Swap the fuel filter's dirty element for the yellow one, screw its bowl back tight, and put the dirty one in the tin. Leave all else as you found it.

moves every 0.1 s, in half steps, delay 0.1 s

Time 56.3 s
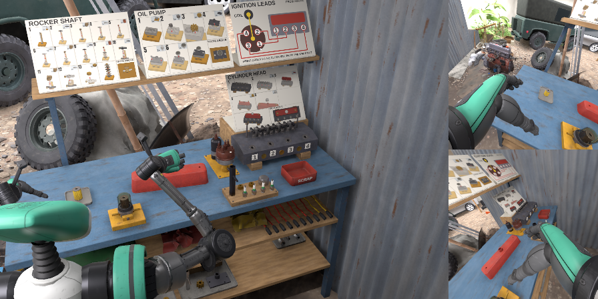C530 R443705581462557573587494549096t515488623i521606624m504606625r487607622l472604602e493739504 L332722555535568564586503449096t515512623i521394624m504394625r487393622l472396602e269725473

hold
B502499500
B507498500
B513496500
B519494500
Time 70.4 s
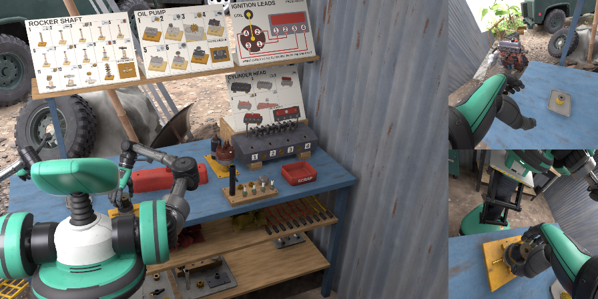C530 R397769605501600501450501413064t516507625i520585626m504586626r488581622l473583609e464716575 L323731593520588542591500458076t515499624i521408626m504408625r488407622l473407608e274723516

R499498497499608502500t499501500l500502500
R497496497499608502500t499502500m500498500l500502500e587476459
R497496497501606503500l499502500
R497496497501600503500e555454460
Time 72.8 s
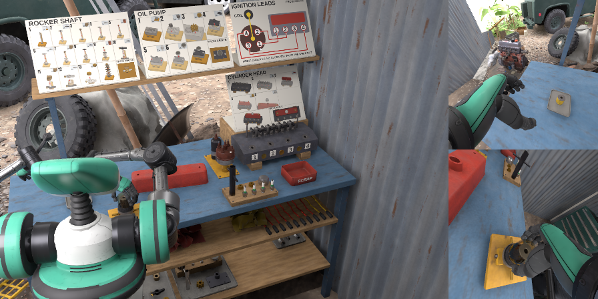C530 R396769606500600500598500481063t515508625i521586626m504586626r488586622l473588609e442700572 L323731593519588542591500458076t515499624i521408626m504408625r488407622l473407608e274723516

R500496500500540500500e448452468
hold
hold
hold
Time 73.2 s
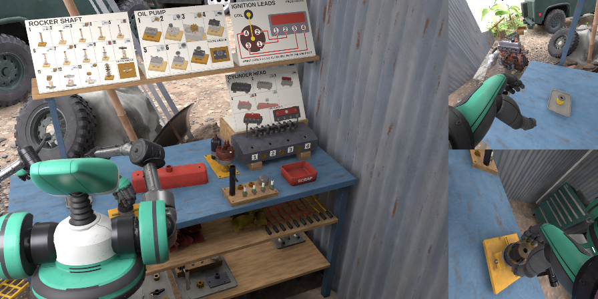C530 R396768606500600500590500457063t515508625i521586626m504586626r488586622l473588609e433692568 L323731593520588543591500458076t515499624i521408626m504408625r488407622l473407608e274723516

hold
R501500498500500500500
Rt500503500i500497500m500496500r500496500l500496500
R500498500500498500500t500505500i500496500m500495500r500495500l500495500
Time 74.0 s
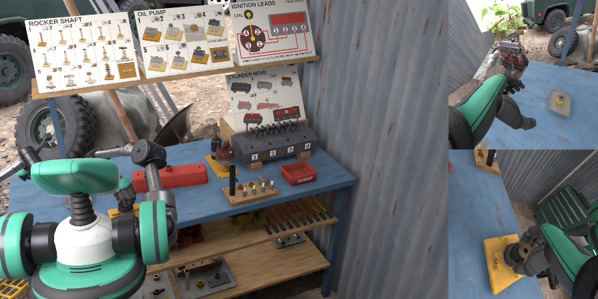C530 R396769606500600500592500460054t515512625i521582626m504580626r488580622l473582609e434693568 L323731593520588542591500458076t515499624i521408626m504408625r488407622l473407608e274723516

R500498500500492500500i500494500m500500499r500495500l500496500
R500498500500482500500i500494500r500495500l500496500
R498500499500466500500t500511499i500495499m501496499l500496500
R497500501500444500500t501526496i499488498m501492499
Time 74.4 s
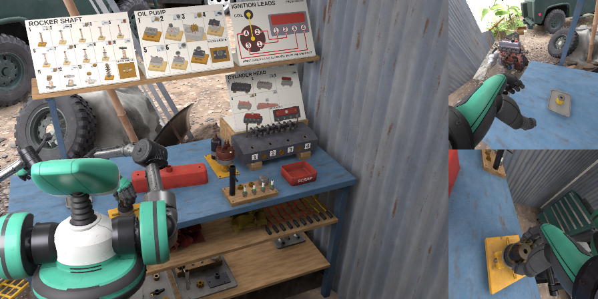C530 R397768606500600500595500470052t515511625i521577626m504579625r488573622l473576609e435693568 L324731593520588543591500458076t515499624i521408626m504408625r488407622l473407608e274723516

R497498501499426502500t503539490i499480495m501488498
R498498499499410502500t503538489i499479495m500488497e548484502
R499498497500400500500t503538488i499476494m500486496r500498500l500498500e573500511
R498498499502396501500m500485496e580504509
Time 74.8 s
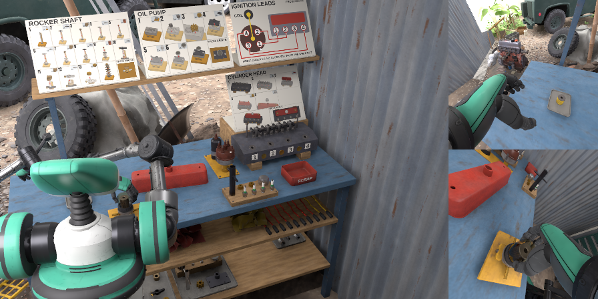C530 R396769606500600499596500529047t516516624i521577626m504578625r488572622l473574609e441689568 L323731593520588543591500458076t515499624i521408626m504408625r488407622l473407608e274723516

R498498499501396503500r500498500
R499496497499396502500i500476494
R499496497499398502500e589488483
R499498497499398502500
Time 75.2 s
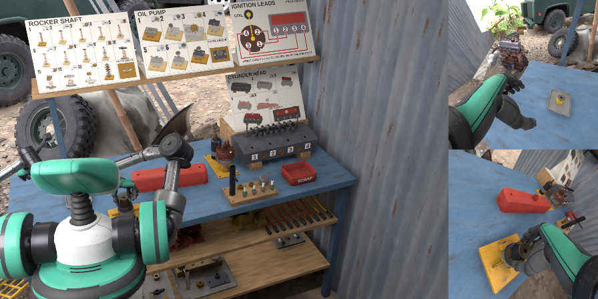C530 R396769606500600500547500588047t516516624i521577626m503578625r488571622l473572609e458688568 L323731593520588542591500458076t515499624i521408626m504408625r488407622l473407608e274723516

R499496496499396502500t501538488e595508477
R501498496499396502500
R501498496499400502500r500495499e585524475
R501498496499408502500
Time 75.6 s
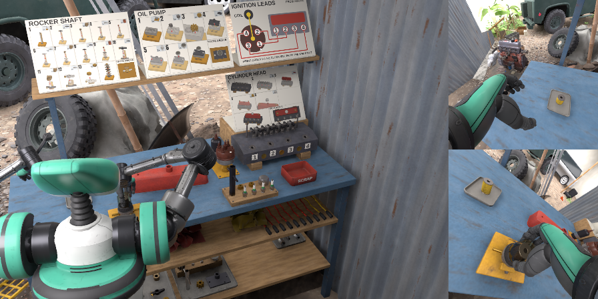C530 R395769605500600500471500596047t516516624i521577626m503578625r488571622l473572609e478690563 L324731593520588542591500458076t515499624i521408626m504408625r488407622l473407608e274723516

R503498497500416500500
R503498497499422502500
R503498499499426502500t500538488r501499500e532552501
R503498499497426501500e528580512
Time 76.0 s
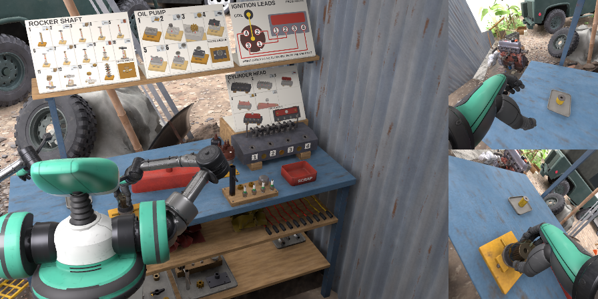C530 R395768605500600501424500565047t516516624i521577626m503578625r487569621l473572609e490696559 L323731593520588542591500458076t515499624i521408626m504408625r488407622l473407608e274723516

R504498499498422499500
R504500499498416499500
R504500499498410499500m501485496r500497499
R504500501498402499500
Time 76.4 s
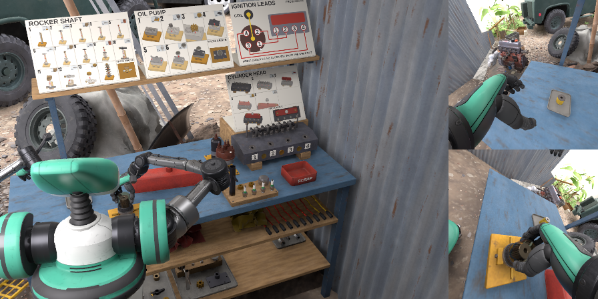C530 R396768605500600501400500504047t515516624i521577626m503578625r488570622l473572609e492710563 L323731593520588543591500458076t515499624i521408626m504408625r488407622l473407608e274723516

R504500501498396499500
R504500501498394499500
R504500501498394499500e406510536
R504500501499396497500
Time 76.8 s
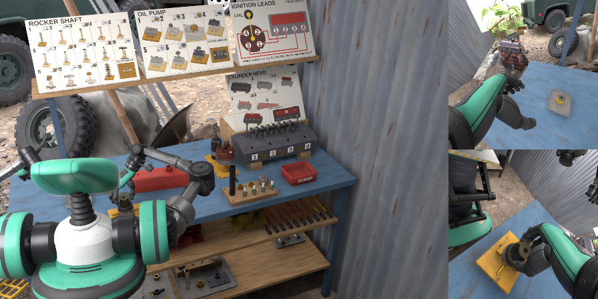C530 R396768605499600501426500433047t515516624i521577626m504578625r487569622l473572609e479718571 L323731593519588543591500458076t515499624i521408626m504408625r488407622l473407608e274723516

R503500503499396497500
R501500503499394497500e397496516
R501500503499404497500
R500500500499424496500e434480500
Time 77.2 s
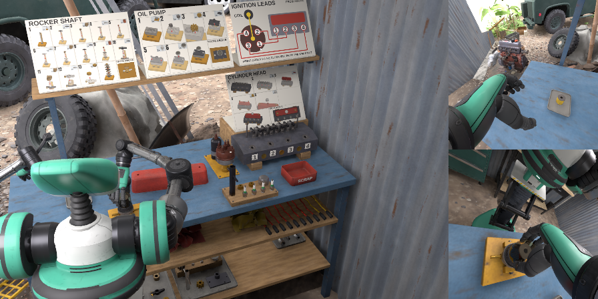C530 R397768605498600500485500401047t514516624i521577626m504578625r487570622l473572609e458719576 L323731593519588543591500458076t515499624i521408626m504408625r488407622l473407608e274723516

R500500500501450496500
R500500500501476498500
hold
hold
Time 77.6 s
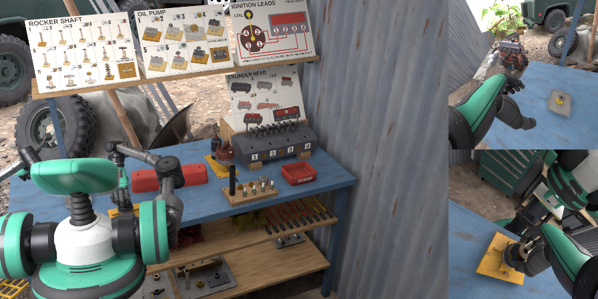C530 R397768606499600500524500403047t514516624i521577626m504578625r487569621l473572609e449716576 L323731593520588543591500458076t515499624i521408626m504408625r488407622l473407608e274723516

R501500498501502498500t502531492i499481496m501488497
R501500498501504498500t500512498i500493499m500495499r500499500
R500500500501506498500t500499500i500501500m500501500r500501500
R500500500500512500500r500502500l500502500e504494499
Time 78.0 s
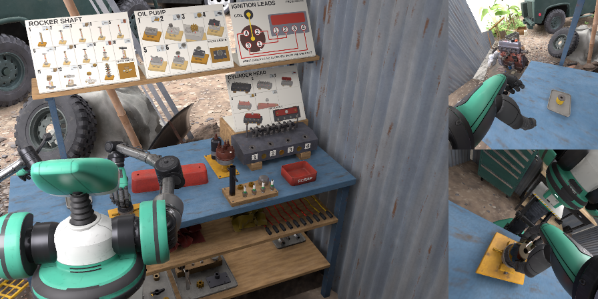C530 R397768606500600500523500403048t514515624i522577626m504578625r487569621l473572609e449716576 L323731593520588542591500458076t515499624i521408626m504408625r488407622l473407608e274723516

R500500500500538500500t500499500i500502500m500502500r500502500l500503500
R501500498500566500500t501499500i500502500m500502500r500503500l500504500
R501500498500588500500t501495500i500505500m500505500r500506500l500506500e576502495
R501498498500602500500t501491500i499510500m500508500r500513500l500510500
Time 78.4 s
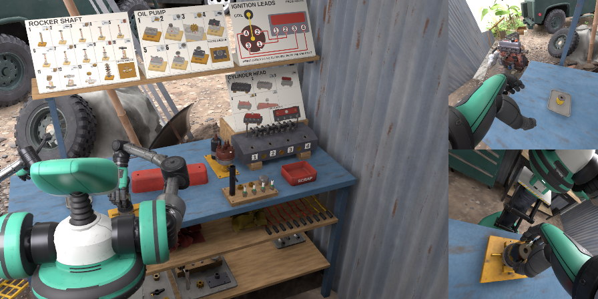C530 R397768605500600500487500401054t514512624i522580626m504581625r487573622l473576609e455717576 L323731593520588542591500458076t515499624i521408626m504408625r488407622l473407608e274723516

R501498498500608500500t501494500i499507500m500505500r500512500e603492480
R501498498502608501500t500499500i499502500m500501500
R499498497502608501500i500498500l500503500e598482463
R499496497501606503500
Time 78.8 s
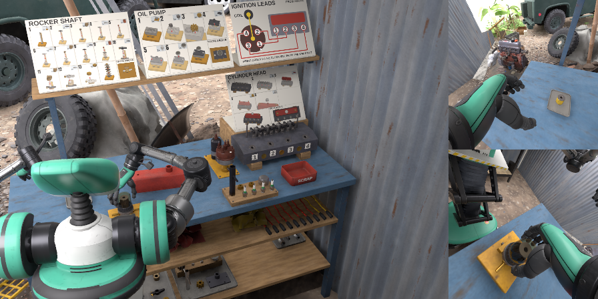C530 R397768605502600500420501440066t515506624i521587626m504586625r487585622l473585609e475715572 L324731593520588543591500458076t515499624i521408626m504408625r488407622l473407608e274723516

R499496497501604503500l500503500e572468458
R497498497501602503500t500501500
R496498499501590503500l500501500e530436464
R496496499502578501500
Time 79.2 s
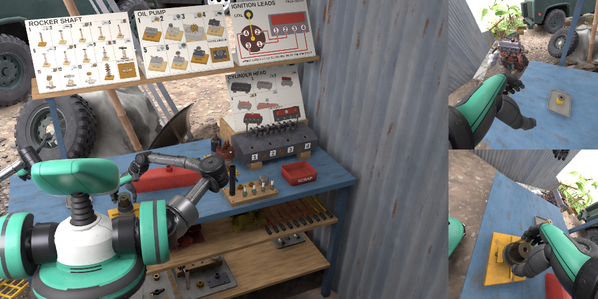C530 R396768605500600499401500513063t515508624i521586626m504586625r487585622l473588609e490708563 L324731593520588542591500458076t515499624i521408626m504408625r488407622l473407608e274723516

R496496499502572501500
R498500499502570501500
R498500499500570500500e484470496
R498498499501570498500e490508511
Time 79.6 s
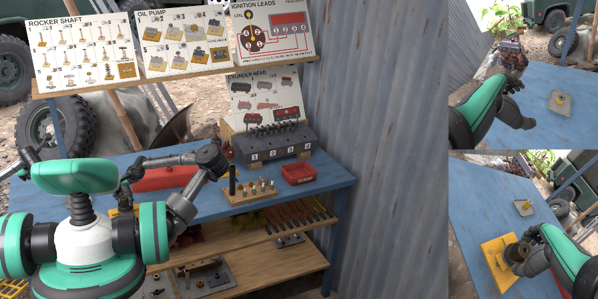C530 R396768605500600500418500558063t515508624i521586626m504586625r487585622l473588609e489694559 L323731593520588542591500458076t515499624i521408626m504408625r488407622l473407608e274723516

R499498502501582498500e479524524
R499498504500598500500
R497498503500606500500
R497498503501608498500
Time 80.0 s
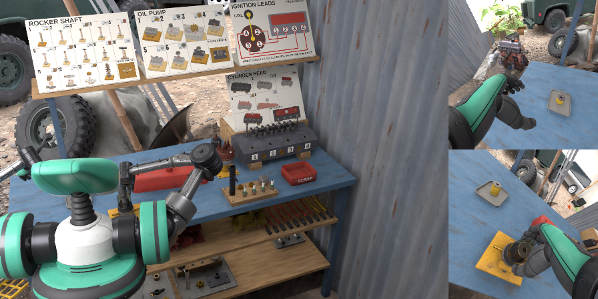C530 R396768605499600499477501597063t515508624i521586626m504586625r487585622l472588609e484695563 L324731593519588542591500458076t515499624i521408626m504408625r488407622l473407608e274723516

R499500504501608496500e398488529
R499500502501608496500
R500500500499608497500e398498517
R503500499499608497500e405502511
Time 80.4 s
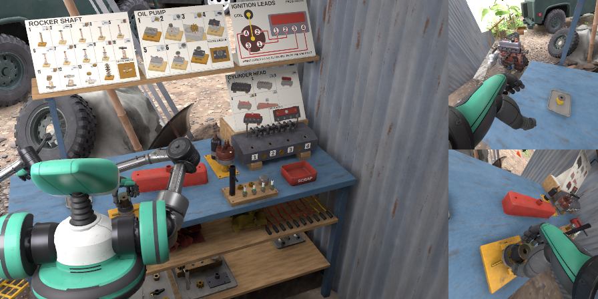C530 R395768606499600501554500584063t515508624i521586626m504586625r487585622l472588609e464693569 L323731593519588543591500458076t515499624i521408626m504408625r488407622l473407608e274723516

R503500499499608497500
R503500499498608499500e435528511
R503500499498608499500
R503500499497606497500e452528504
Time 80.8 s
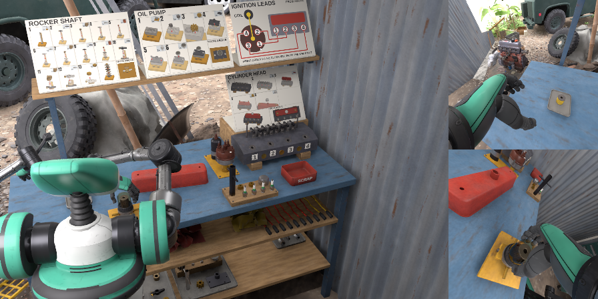C530 R396768607499600501598500518063t515508624i521586626m504586625r487585622l472588609e447696572 L323731593519588543591500458076t515499624i521408626m504408625r488407622l473407608e274723516

R502504494497588497500e448494490 Le499496497
R501502496498564499500e439450468
R502498501500536500500e455458471
R501492503502514501500
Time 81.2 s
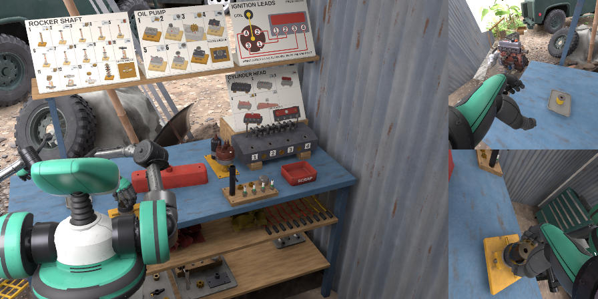C530 R396769606501600500592500460063t515508624i521586626m504586625r487585622l472588609e435695569 L323731593519588542591500458076t515499624i521408626m504408625r488407622l473407608e274722516

hold
hold
R500500500500496500500t500502500m500498500r500498500l500499500
R498500499500494500500t500505500i500496500m500495500r500495500l500496500
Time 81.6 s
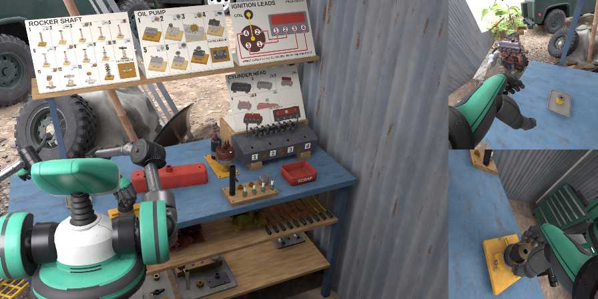C530 R397768606500600500590500457063t515508624i521586626m504586625r487585622l473588609e433693568 L324731593519588543591500458076t515499624i521408626m504408625r488407622l473407608e274722516

Rt500505500m500495500l500496500e507506505
R500500500500496500500t500505500i500496500m500495500r500495500l500496500
R502500501500496500500t500504500i500495500m500495500r500495500l500496500
R500498500500494500500t500504500i500495500m500495500r500495500l500496500
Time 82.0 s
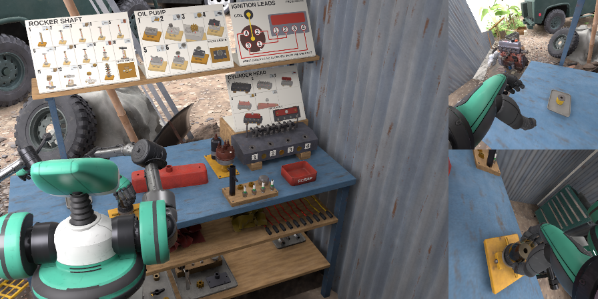C530 R396768606500600500592500460054t515513624i521582626m504581625r487580622l473584609e434693568 L323731593520588543591500458076t515499624i521408626m504408625r488407622l473407608e274722516

R500498500500484500500t500499500i500495500m501500500r500495500l500496500
R500498500500470500500t500501500i500499500m500499500r500496500l500495500
R498498499499450502500t501515498i500493499m500495499
R498500499499428502500t502531494i500486498m500491498l500497500
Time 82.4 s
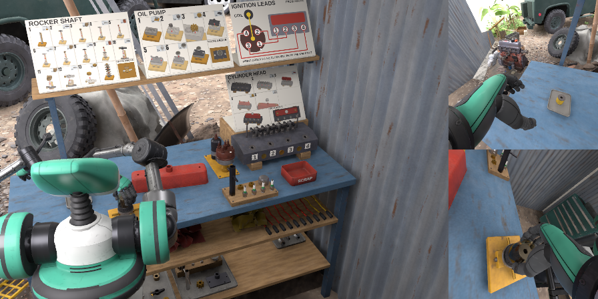C530 R396768606500600500597500477051t515512624i521578626m504579626r487574622l473577609e435692568 L323731593520588542591500458076t515499624i521408626m504408625r488407622l473407608e274722516

R498500499500412500500t502539489i499480496m501488497e544484501
R499498497500402500500m501488497e565496508
R499498497499396502500t502538488i499478495m501485496r500497500l500497500e581504510
R499498497501396503500
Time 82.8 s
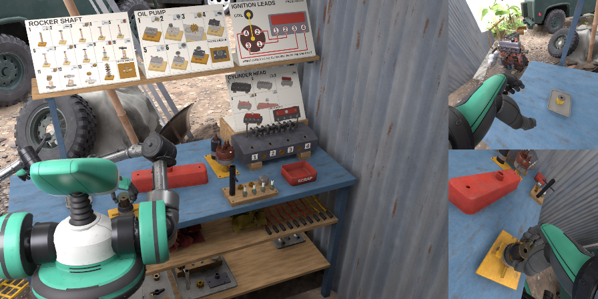C530 R396768606500600500590500543047t516517624i521578626m504579626r487573622l473575609e444688568 L323731593520588542591500458076t515499624i521408626m504408625r488407622l473407608e274722516

R499498497502396501500t501537488
R501498498500396500500
R501498498499396502500e595500483
R501498498499396502500
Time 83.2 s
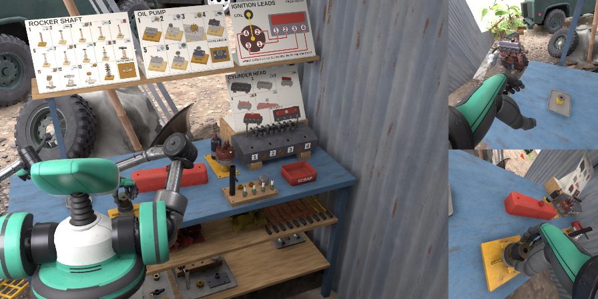C530 R395768606501600500533500594047t516517624i521578626m504579625r487571622l473573609e462688567 L323731593520588543591500458076t515499624i521408626m504408625r488407622l473407608e274722516

R503498497499396502500e596516475
R503498497499398502500t501538488r501495499
R503498499499406502500
R503498499499414502500
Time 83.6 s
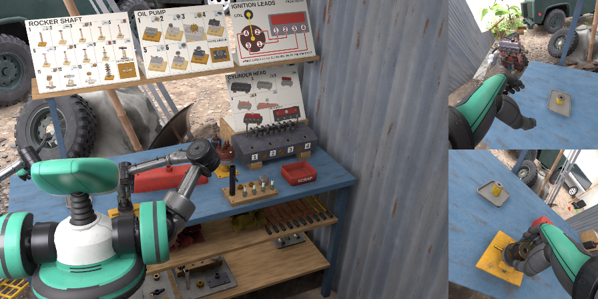C530 R395768605501600500466501594047t516517624i521578626m504579626r487571622l473573609e482691562 L324731593520588543591500458076t515499624i521408626m504408625r488407622l473407608e274722516

R504498499499420502500i499477495r500498499e538526488
R504498499499424502500e530544498
R504498501499426502500e527566508
R504500501497424501500r500496499
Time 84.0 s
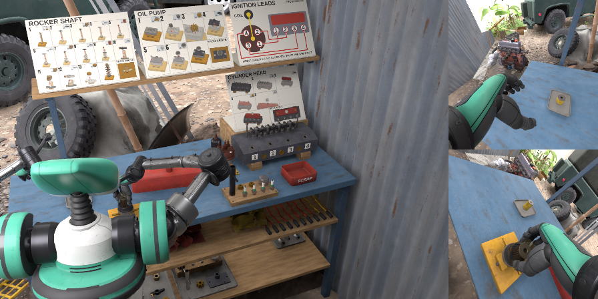C530 R396768605501600501414500550047t516517624i521578626m504579626r487570621l473573609e491698560 L323731593520588543591500458076t515499624i521408626m504408625r488407622l473407608e274722516

R504500501497420501500
R504500501497416501500
R504500501498408499500t500538488r501498500
R504500501498400499500
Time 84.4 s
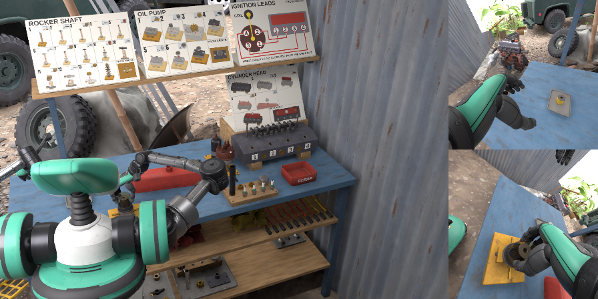C530 R396768605500600501400500499047t516517624i521578626m504579626r487569621l473573609e491711564 L323731593520588543591500458076t515499624i521408626m504408625r488407622l473407608e274722516

R503500503497396501500e422524540
R503502503497396501500
R503502503498396499500e398508536
R501500503499394497500
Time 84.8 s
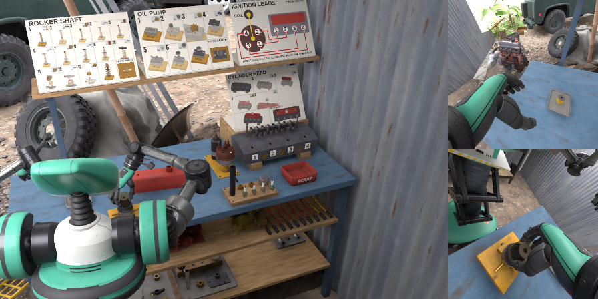C530 R397768605499600501435500424047t516517624i521578626m504579626r488570622l473573609e476717572 L323731593519588543591500458076t515499624i521408626m504408625r488407622l473407608e274722516

R501500503499394497500
R501500503499400497500e407496509
R500500500499420497500
R500500500499444497500e451488500
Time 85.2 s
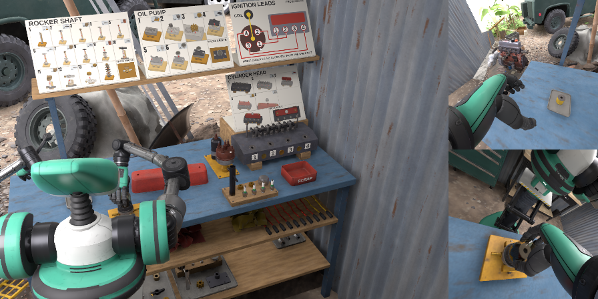C530 R397768606499600501498501400047t515517624i521578626m504579626r488570622l473573609e455717576 L323731593519588542591500458076t515499624i521408626m504408625r488407622l473407608e274722516

R501500498499470497500
R501500498
hold
hold
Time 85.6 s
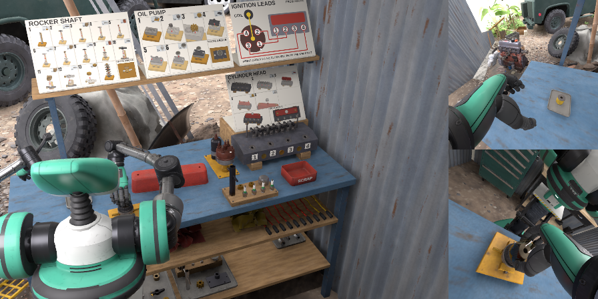C530 R397768606500600500524500403047t515517624i521577626m504579626r488570622l473573609e449716576 L323731593520588542591500458076t515499624i521408626m504408625r488407622l473407608e274722516

Rt500527493i499484497m500489498r500499500
R501500498500502500500t500508499i500495500m500497500
R501500498500506500500t500499500i500501500m500501500r500501500l500501500
R501500498500514500500t500499500i500502500m500501500r500502500l500502500
R501502498500538500500t500499500i500502500m500502500r500503500l500503500
R501500498500566500500t501499500i500503500m500503500r500503500l500503500e552500497
